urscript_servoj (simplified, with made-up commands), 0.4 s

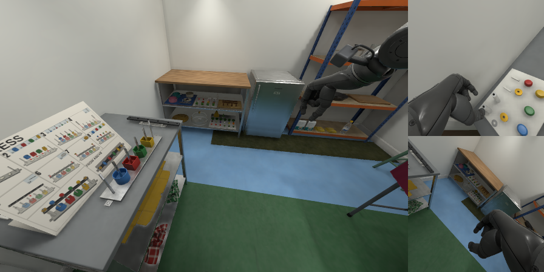R joints 140 71 -104 103 -89 82 -148, 474 -369 324, 1 0 -100, 100 0 1, 12, tips 14 28 125, 15 66 126, 6 43 74, -10 41 66, -22 39 60. L joints 81 79 -51 55 64 -72 29, 459 755 195, 12 -9 -99, -59 -81 0, 21, tips 15 -22 124, 15 -71 125, 6 -43 74, -10 -40 66, -21 -39 60. Torso joints 229. Base. Head -6 33. Camera 132 -7 529, 78 -8 -62, -10 -100 1
right: servoj([2.4469, 1.2369, -1.8147, 1.7965, -1.5579, 1.4364, -2.5859])
right: rq_move(224)
right: set_thumb([0.014, 0.028, 0.125])
right: set_index([0.015, 0.066, 0.126])
right: set_middle([0.006, 0.043, 0.074])
right: set_ring([-0.010, 0.041, 0.066])
right: set_little([-0.022, 0.039, 0.060])
left: servoj([1.4142, 1.3838, -0.8845, 0.9560, 1.1119, -1.2501, 0.5047])
left: rq_move(200)
left: set_thumb([0.015, -0.022, 0.124])
left: set_index([0.015, -0.071, 0.125])
left: set_middle([0.006, -0.043, 0.074])
left: set_ring([-0.010, -0.040, 0.066])
left: set_little([-0.021, -0.039, 0.060])
set_torso([0.229])
set_base([0.000, 0.000, 0.0000])
set_head([-0.0973, 0.5677])

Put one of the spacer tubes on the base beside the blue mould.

right: set_thumb([0.015, 0.028, 0.125])
right: set_little([-0.021, 0.039, 0.059])
left: servoj([1.2176, 1.4022, -0.9315, 0.9368, 1.1693, -1.0515, 0.6521])
left: rq_move(199)
left: set_thumb([0.015, -0.021, 0.124])
left: set_index([0.015, -0.072, 0.125])
left: set_middle([0.006, -0.044, 0.074])
